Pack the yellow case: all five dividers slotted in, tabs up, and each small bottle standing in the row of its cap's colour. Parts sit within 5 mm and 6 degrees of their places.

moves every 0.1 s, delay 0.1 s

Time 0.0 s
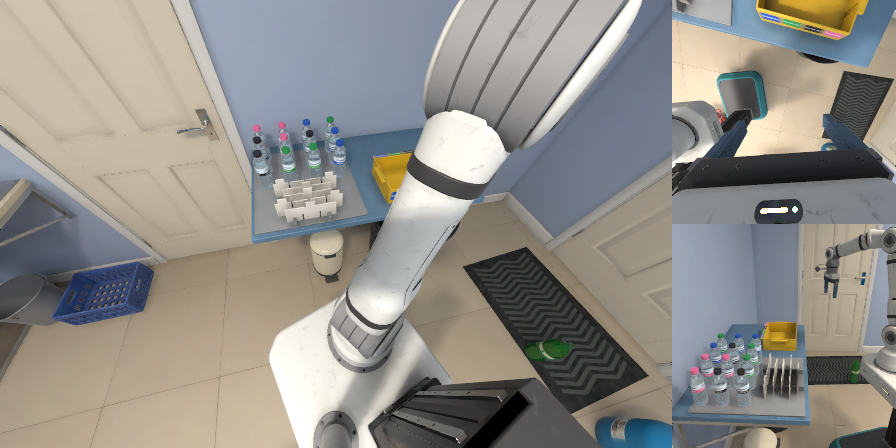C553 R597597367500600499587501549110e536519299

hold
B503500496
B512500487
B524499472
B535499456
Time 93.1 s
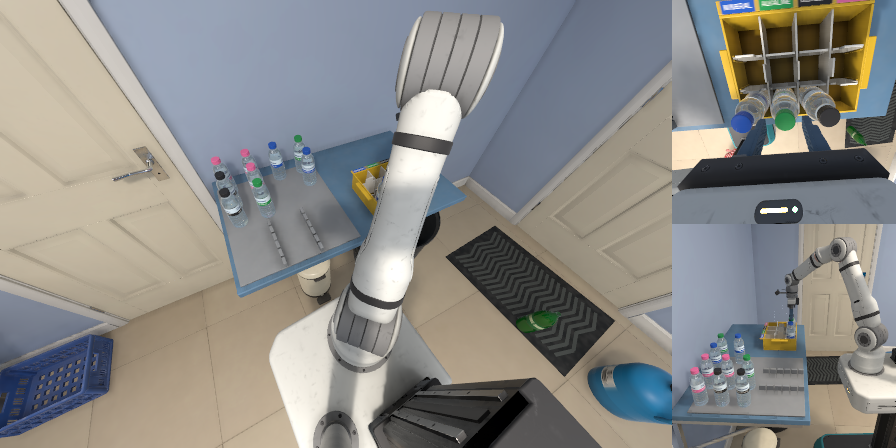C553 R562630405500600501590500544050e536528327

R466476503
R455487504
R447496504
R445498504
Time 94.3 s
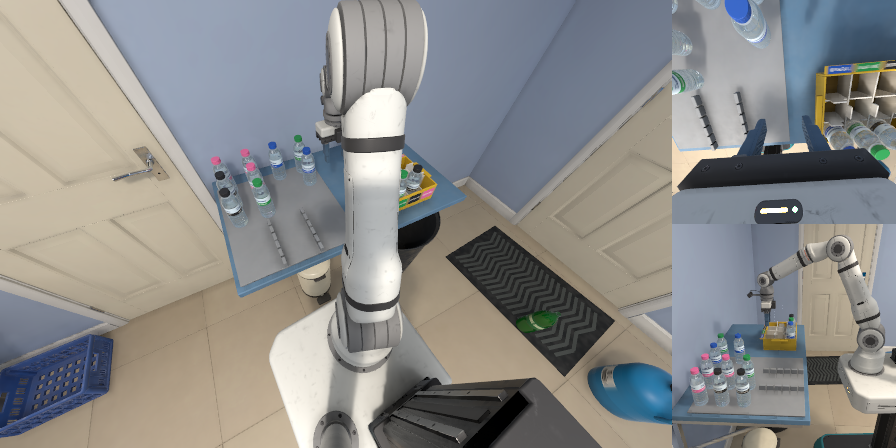C553 R501621410501600500590500544050e514525324

R444499504
R444500504
R444500504
R444499503
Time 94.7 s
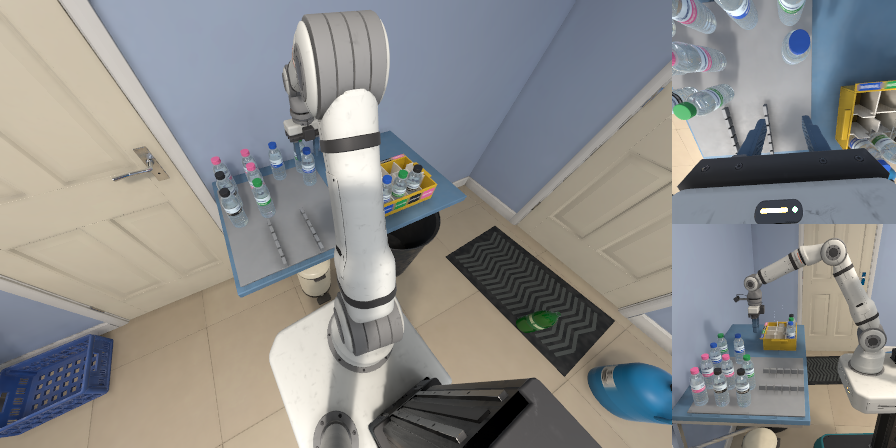C553 R474621411501600500590499544050e503529329

R444499504
R444499504
R444500504
R444500504
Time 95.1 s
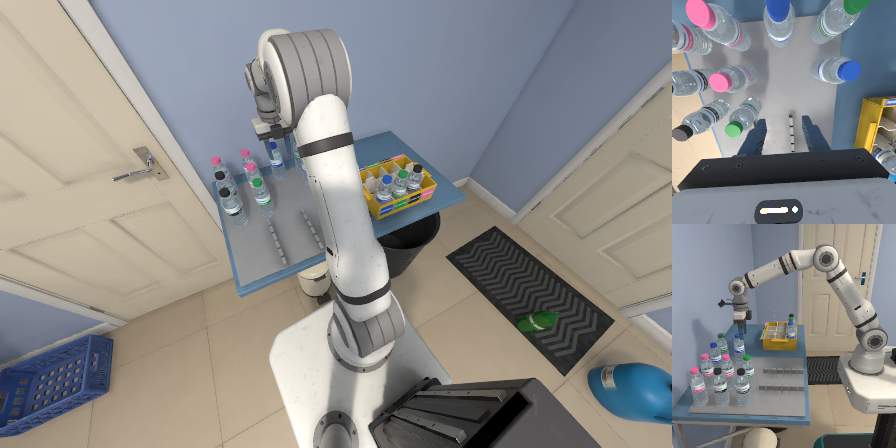C553 R454621413501600500590499544050e495533333

R445500504
R449500503
R461505502
R475510502
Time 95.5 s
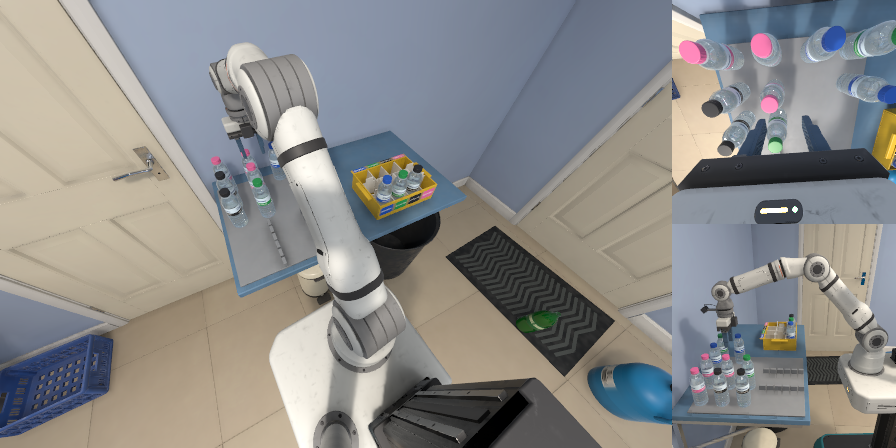C553 R432621414501600500590499544050e484541338

R488513501
R496511500
R500506500
R501501500
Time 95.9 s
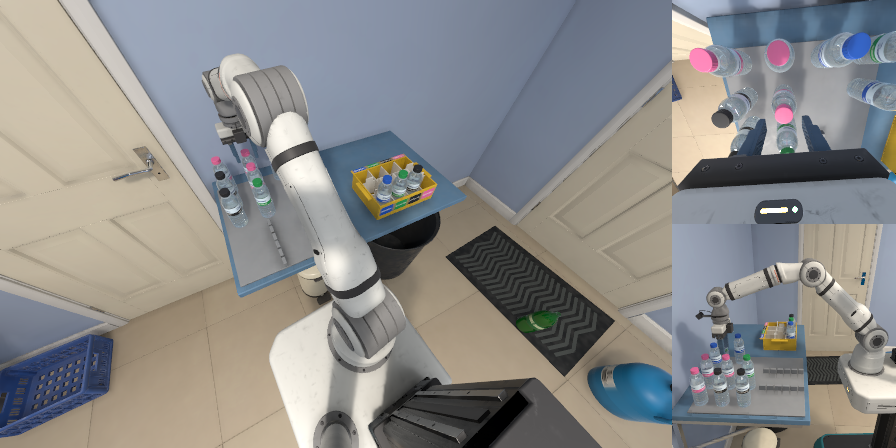C553 R427626415501600500590499544050e479545340

hold
hold
hold
R500511500
R500522500
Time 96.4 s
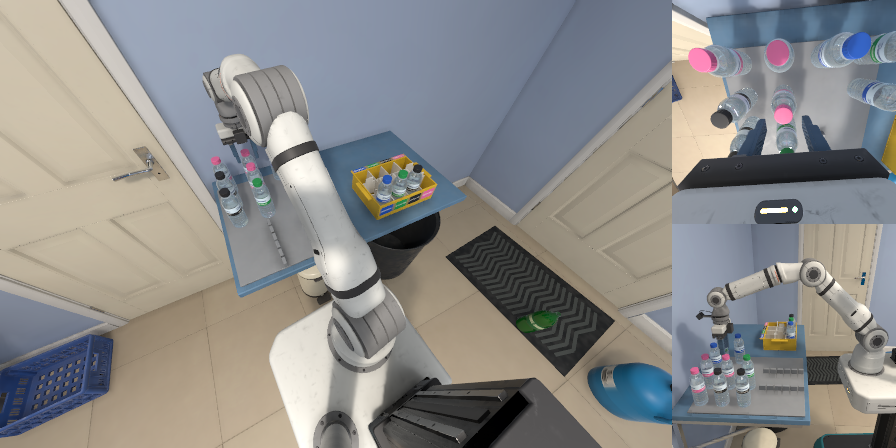C553 R427626415500600500590500544050e479545340

R500526500
R500521500
R500512500
hold
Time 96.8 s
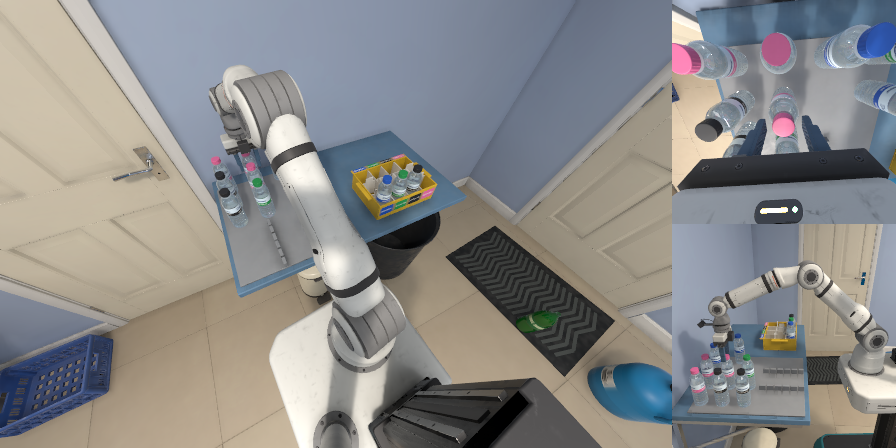C553 R427635415500600500590500544050e478547342

hold
R501500499500500500468
hold
hold
R500499500
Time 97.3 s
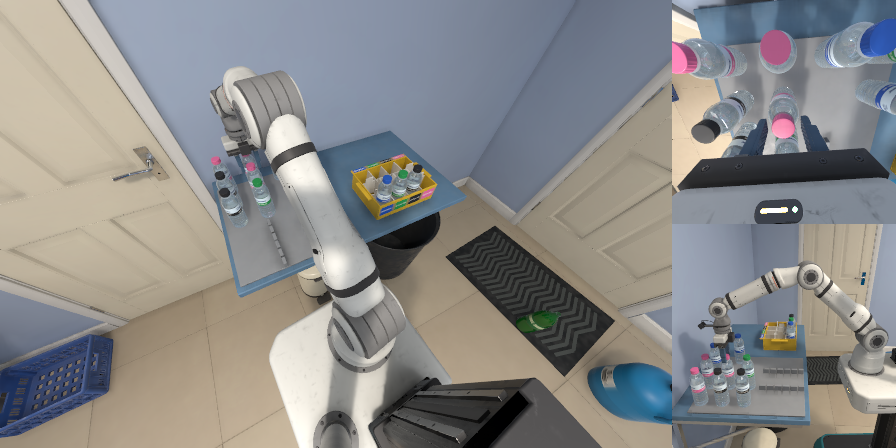C553 R427636415500600500590500544043e478547342

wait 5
R500499500
hold
R500498500
hold
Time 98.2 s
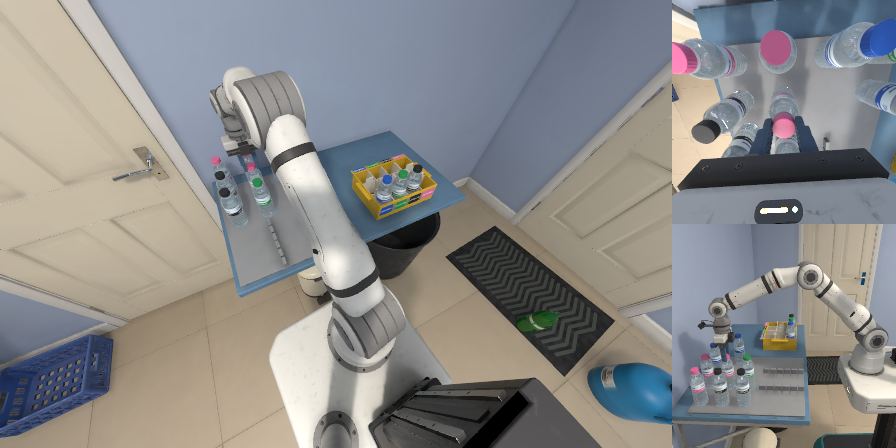C553 R427636415501600500590499544030e478547342

hold
R501485500
R502472500
R508465499
R517467499
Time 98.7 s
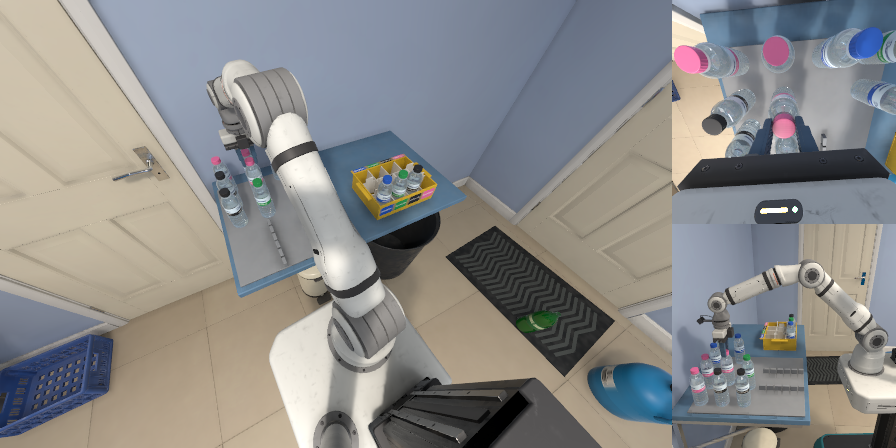C553 R428629415500600500590500544030e479546341

R532474499
R545481498
R553485498
R555486498
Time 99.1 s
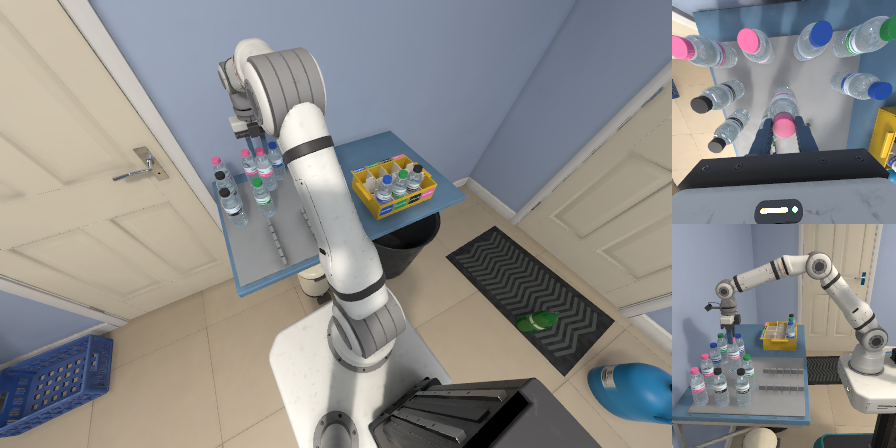C553 R442619414500600500590500544030e487539337

R556486498
R556486498
R556486498
R556486498
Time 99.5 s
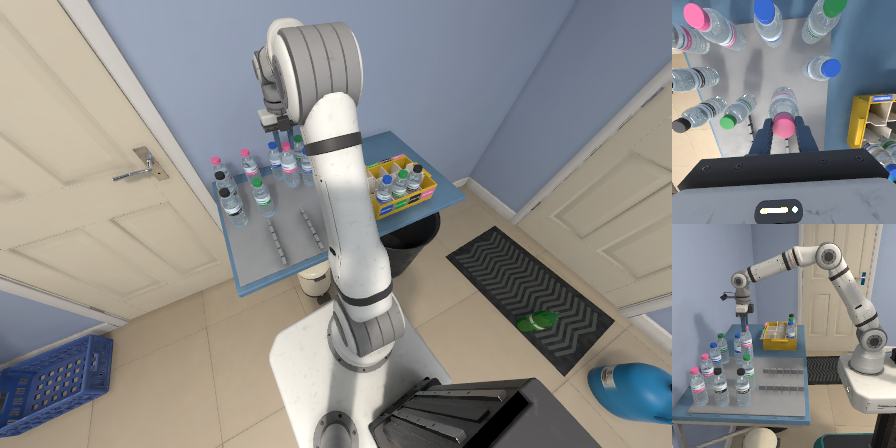C553 R465614414500600500590500544030e498531331

R557487499
R557487500
R556489502
R556490504
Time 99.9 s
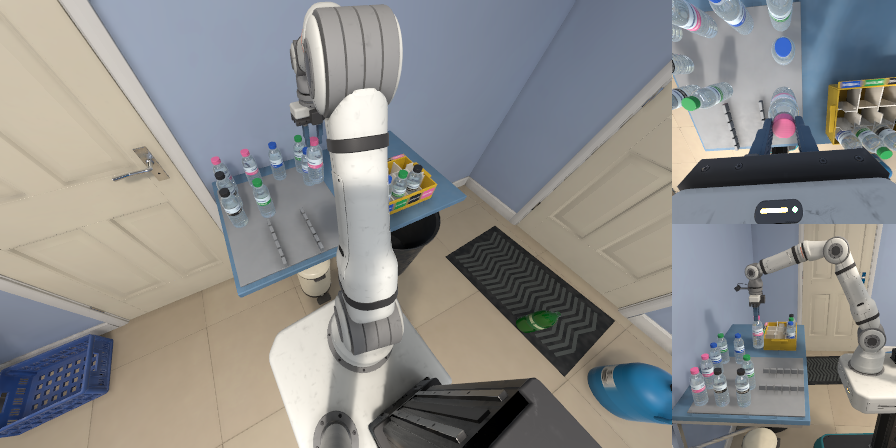C553 R489609413500600500590500544030e508527326

R557491505
R557492506
R557493508
R556494510
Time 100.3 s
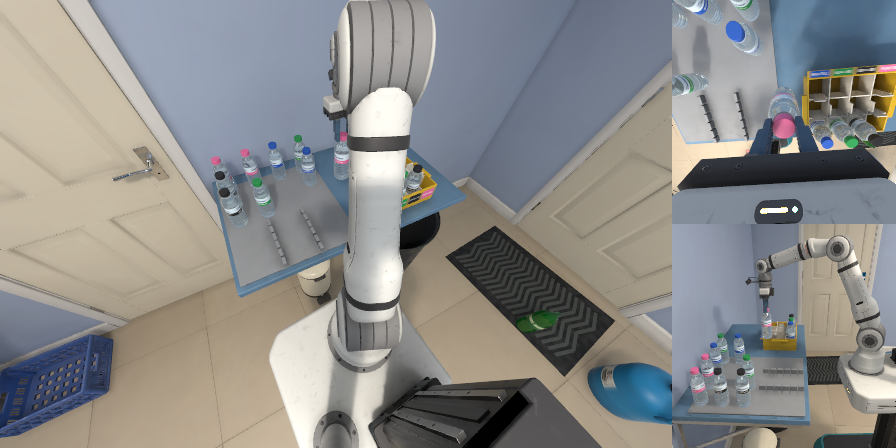C553 R512606416500600500590500544030e516525325

R556496511
R556497512
R556498513
R556499515
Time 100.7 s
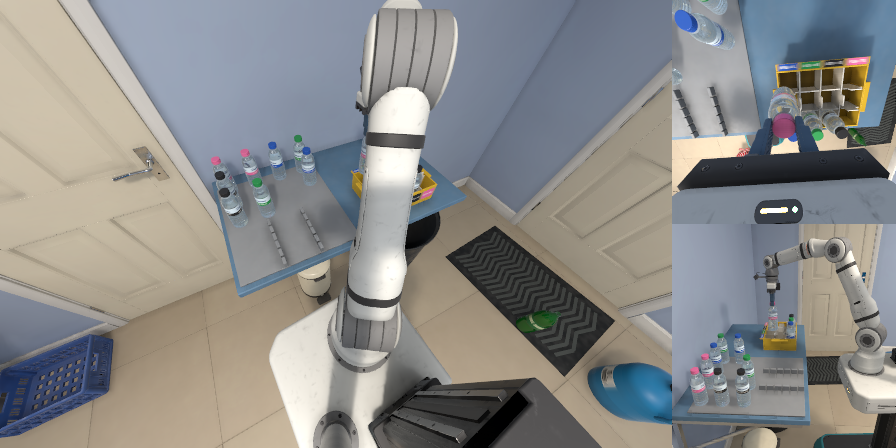C553 R536605420500600500590501544030e524527329

R555499516
R555499516
R555500515
R555500516
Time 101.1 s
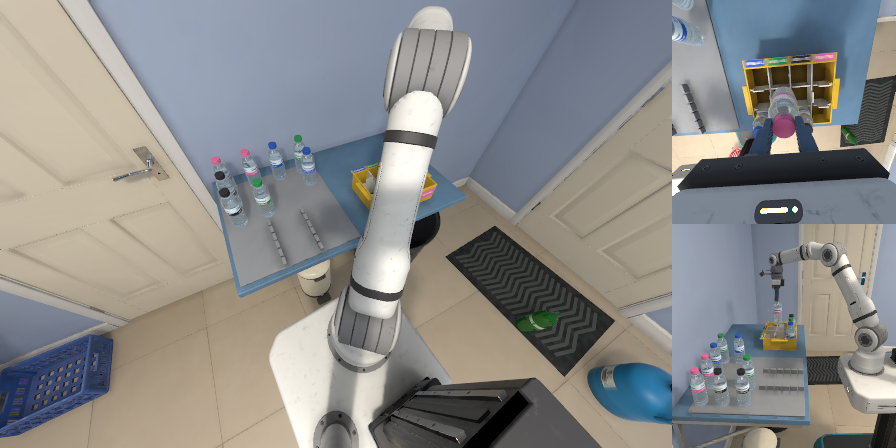C553 R559605427499600499590501544030e534533336

R554500516
R551501515
R540505511
R526510507
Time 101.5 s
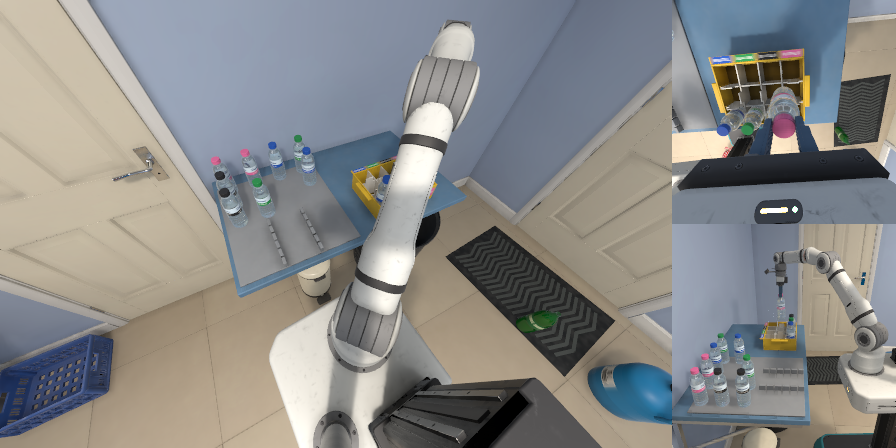C553 R581606433499600499590501544030e545544346

R512511503501500499500
R504510501
R500505499
hold
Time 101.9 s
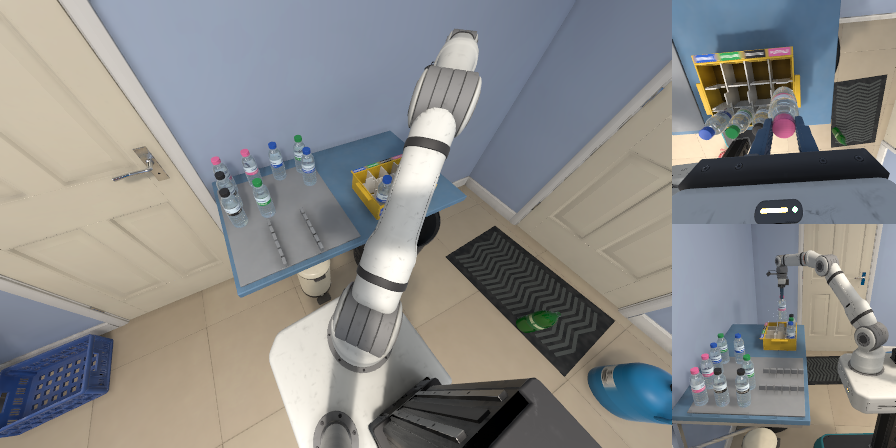C553 R586610435500600500590500544030e549548349

hold
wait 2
R499505500
R498512500
R498518500
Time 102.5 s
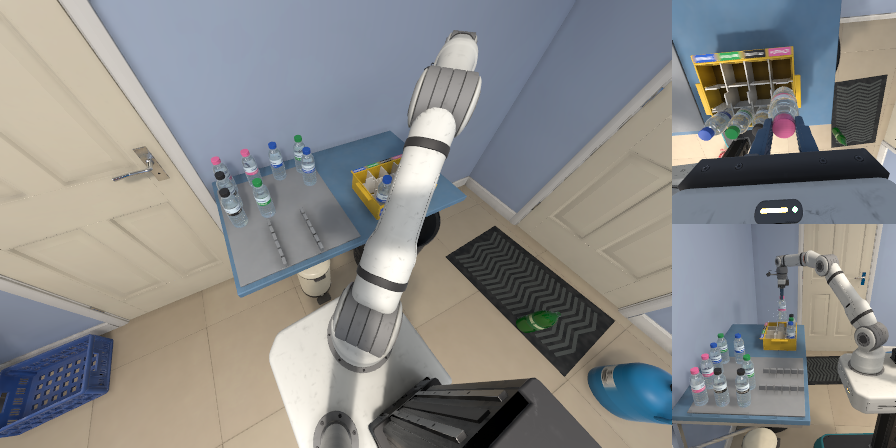C553 R585611435500600500590500544030e549548348

R499519500
R500520499
R500521499
R500526500
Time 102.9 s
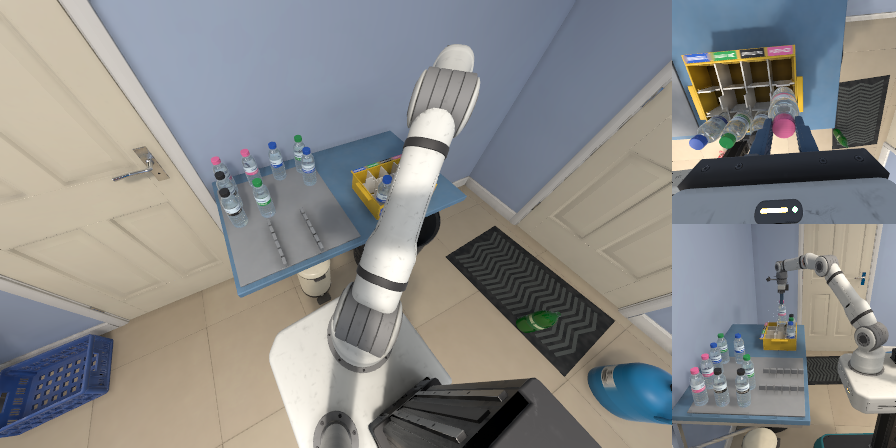C553 R585620435500600500590500544030e549548349

R500530500
R500529499
R500522499
R500516499
